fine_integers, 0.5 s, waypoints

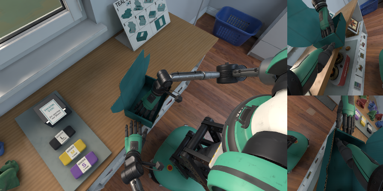R 392 32 803, -1 -24 -97, 12 96 -24, 21, tips 56 104 74, 23 136 105, 1 144 111, -17 145 98, -40 123 85. L 337 220 783, 10 -13 -99, -63 76 -16, 27, tips 55 -104 74, 24 -141 100, 2 -151 105, -18 -145 98, -40 -123 86. Base. Camera 248 317 1545, 27 -37 -89, -77 -64 3
39153,3206,80286,1892,31091,-3788,2114,5574,10388,7418,2344,13569,10474,80,14435,11110,-1748,14484,9752,-4010,12268,8525,33730,22018,78285,-10541,28939,-2402,2677,5509,-10384,7427,2383,-14060,10028,206,-15063,10521,-1795,-14469,9792,-4013,-12259,8551,0,0,0

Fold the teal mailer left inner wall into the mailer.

39004,2785,79548,2089,31212,-4563,3296,5670,10388,7421,3382,15353,8084,863,15206,10368,-1740,14499,9734,-4010,12203,8587,34295,22741,78412,-9676,29370,-2209,3371,5516,-10382,7424,3278,-14739,9172,1134,-15845,9533,-1808,-14465,9798,-4011,-12269,8540,3,-6,2
